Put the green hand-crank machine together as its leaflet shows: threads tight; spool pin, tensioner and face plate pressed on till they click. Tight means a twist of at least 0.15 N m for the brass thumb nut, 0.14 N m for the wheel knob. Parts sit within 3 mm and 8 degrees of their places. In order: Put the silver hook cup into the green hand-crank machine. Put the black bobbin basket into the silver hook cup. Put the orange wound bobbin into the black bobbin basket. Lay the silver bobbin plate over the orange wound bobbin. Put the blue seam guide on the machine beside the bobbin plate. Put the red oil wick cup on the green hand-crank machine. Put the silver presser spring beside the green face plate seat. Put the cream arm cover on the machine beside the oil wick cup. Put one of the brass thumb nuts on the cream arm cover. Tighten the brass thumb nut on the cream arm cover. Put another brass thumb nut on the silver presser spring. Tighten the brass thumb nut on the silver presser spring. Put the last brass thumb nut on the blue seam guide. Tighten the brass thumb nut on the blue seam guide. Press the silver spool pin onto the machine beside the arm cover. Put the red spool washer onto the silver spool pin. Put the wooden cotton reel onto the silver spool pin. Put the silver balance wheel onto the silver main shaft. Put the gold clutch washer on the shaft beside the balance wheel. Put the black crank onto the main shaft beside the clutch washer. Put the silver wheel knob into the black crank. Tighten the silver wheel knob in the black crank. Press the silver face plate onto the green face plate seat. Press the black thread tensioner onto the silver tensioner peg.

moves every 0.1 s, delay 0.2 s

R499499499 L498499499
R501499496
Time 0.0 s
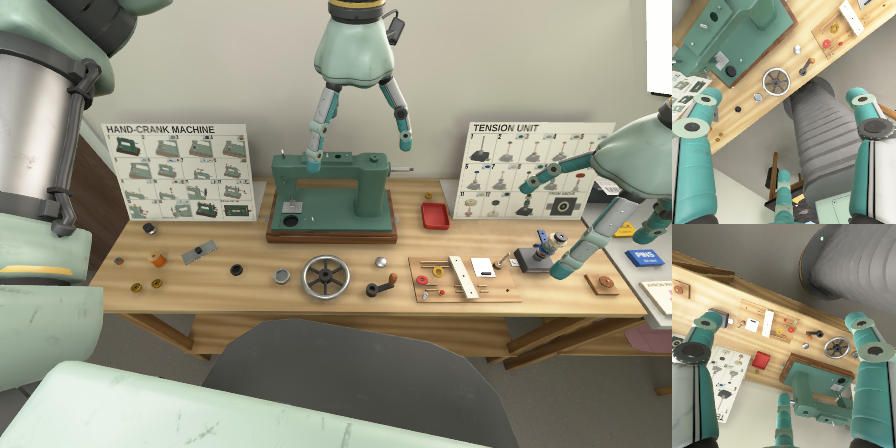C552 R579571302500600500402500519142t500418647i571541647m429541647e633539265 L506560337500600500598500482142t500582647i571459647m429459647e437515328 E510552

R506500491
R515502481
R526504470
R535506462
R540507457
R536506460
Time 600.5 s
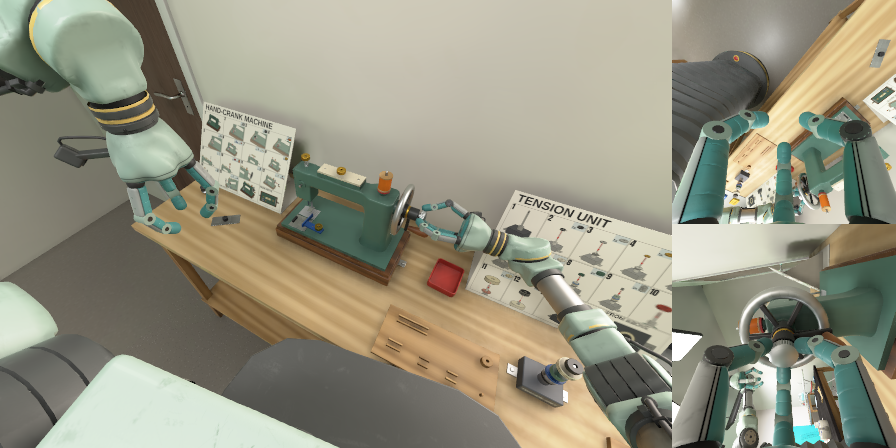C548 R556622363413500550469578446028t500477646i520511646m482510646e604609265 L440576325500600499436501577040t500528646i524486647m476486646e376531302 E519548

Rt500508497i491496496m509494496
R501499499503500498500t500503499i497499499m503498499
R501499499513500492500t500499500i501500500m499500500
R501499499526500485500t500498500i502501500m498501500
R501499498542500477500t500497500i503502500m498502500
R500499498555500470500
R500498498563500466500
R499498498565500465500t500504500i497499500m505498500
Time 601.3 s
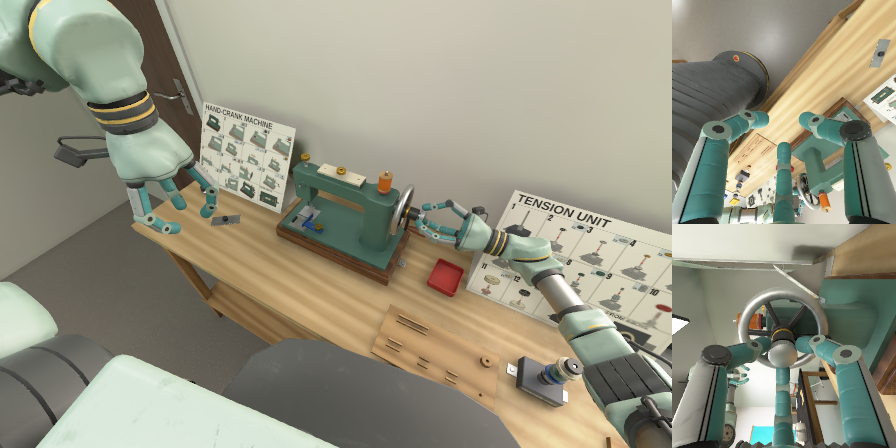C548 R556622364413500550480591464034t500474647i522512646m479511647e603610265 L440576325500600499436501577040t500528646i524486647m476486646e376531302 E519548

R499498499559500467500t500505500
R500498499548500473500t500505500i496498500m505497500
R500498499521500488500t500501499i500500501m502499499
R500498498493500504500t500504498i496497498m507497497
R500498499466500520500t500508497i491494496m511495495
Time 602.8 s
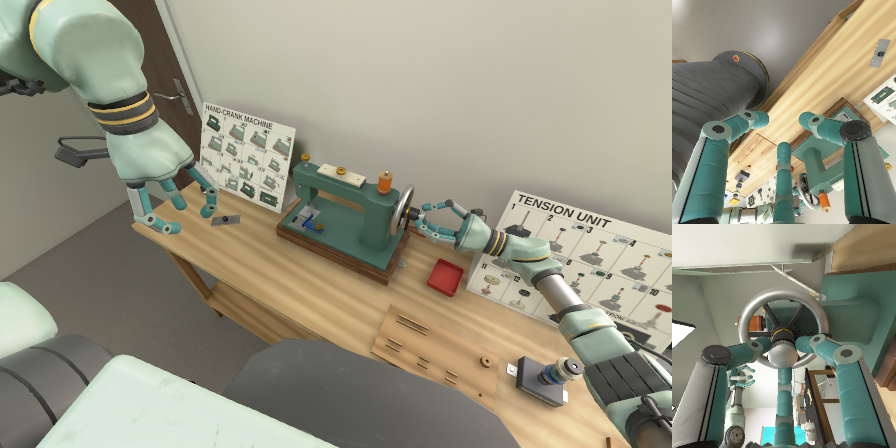C548 R556622364413500550475586456034t500474646i522512646m480513647e604609265 L440576325500600499436501577040t500528646i524486647m476486646e376531302 E519548

R500498498565500464500t500504500i497499500m504497500
R500499498560500467500i496499500
R500499498549500473500t500505500m505497499
R500499498522500488500t500499500i496498500m501499499
R500498498493500504500t500502499i498498499m504498498
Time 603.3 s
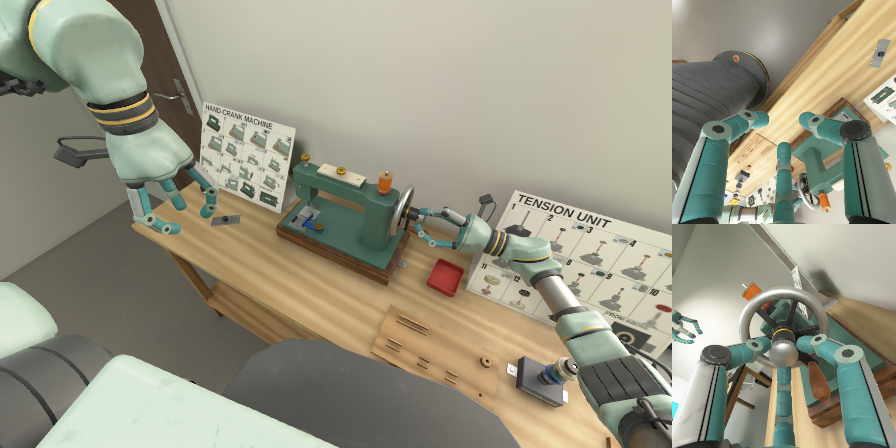C548 R556622363413500550516595528033t500475647i522512646m480511647e602611264 L440576325500600499436501577040t500528646i524486647m476486646e376531302 E519548

R501498498466500519500t500506498i494496497m508496497
R501498498448500529500t500507497i492495496m510495496
R501498498438500535500i491497497
R501498499435500536500t500504499i494498498m506496498
R501499499440500533500t500501500i498499499m502499499
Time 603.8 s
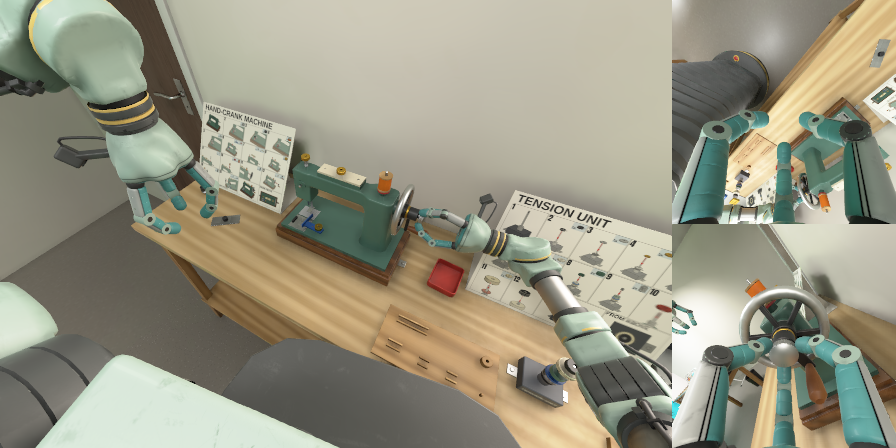C548 R556622363413500550513597522029t500477646i521511646m482511646e602611264 L440576325500600499436501577040t500528646i524486647m476486646e376531302 E519548

R501499499452500527500t500499500i501500500m499500500
R501499499478501512500t500498500i502501500m498501500
R501499499507501496500t500497500i503502500m497502500
R501498498535500481500
R500498498552500471500i501501500
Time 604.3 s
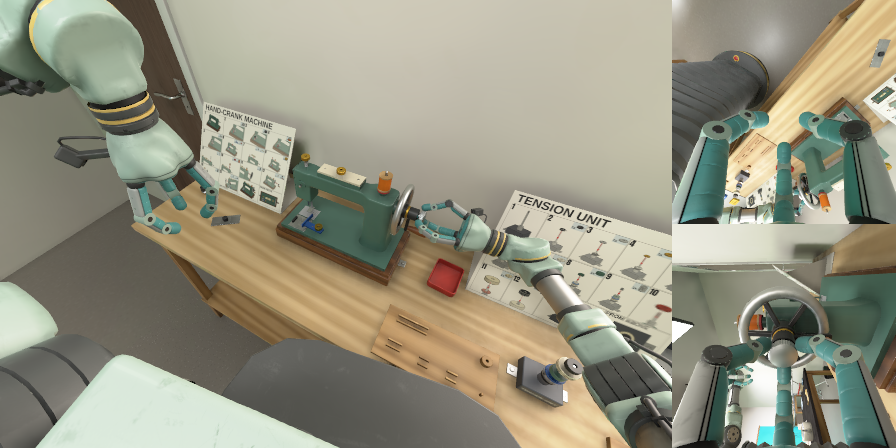C548 R556622364413500550473584454032t500475647i522511646m480512647e604609265 L440576325500600499436501577040t500528646i524486647m476486646e376531302 E519548

R500498498562500465500m497501500
R500499498565500464500t500504500i497499500m504497500
R500498498560500467500t500505500i496498500
R500498498549499473500t500505500
R500499498521500488500t500499500i496498501m501500500
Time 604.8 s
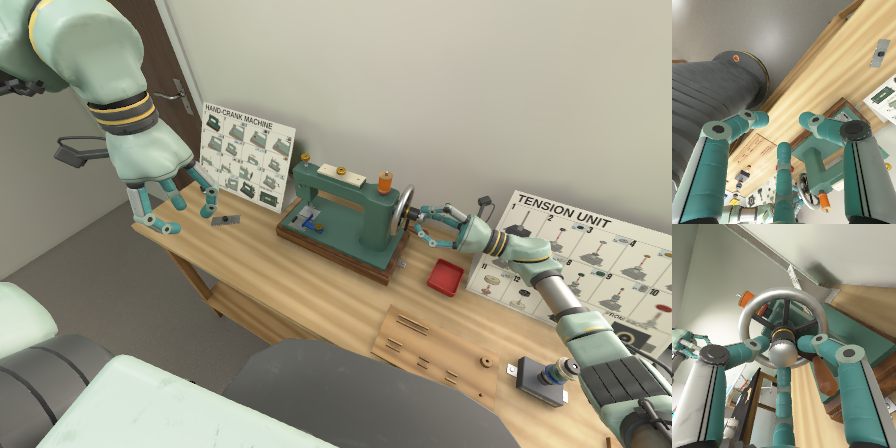C548 R556622363413500550508599512036t500474647i523513646m478513647e602611264 L440576325500600499436501577040t500528646i524486647m476486646e376531302 E519548

R500499499493500504500t500503499i497498499m505498498
R500499499465500519500t500507497i492495496m510495495
R500499499448500529500t500508497
R501498498438500534500m508495496
R501498498436500536500t500505498i494498498m506496498
